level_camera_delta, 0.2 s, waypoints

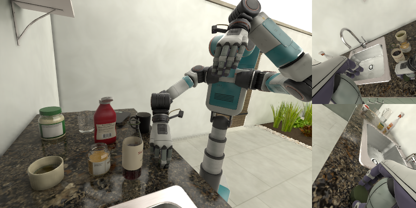R 53 335 457, 1 100 0, 8 0 -100, 31, tips 15 22 122, 24 68 123, 6 68 123, -8 29 69, -16 29 60. L 206 11 472, 0 100 0, 58 0 81, 93, tips 15 10 122, 21 -103 119, 4 -105 123, -13 -106 119, -28 -102 98. Camera 355, 2 26 96, 100 -7 0

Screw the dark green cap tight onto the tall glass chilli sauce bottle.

R500500500500500500485t501516495i499491499m500492497r500500496l500501499 L500500500m500501500r500501500
